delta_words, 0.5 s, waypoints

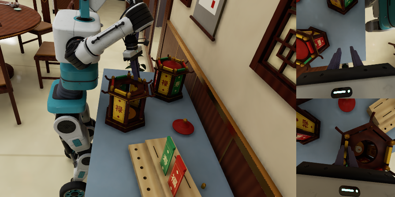R 23 591 1037, 26 96 -10, -43 3 -90, 11. L -29 507 1275, 0 100 0, -100 0 -9, 35. Base. Camera 834, 8 57 82, 99 -15 0

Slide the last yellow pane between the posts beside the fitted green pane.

R down 2 open 25 B500500500
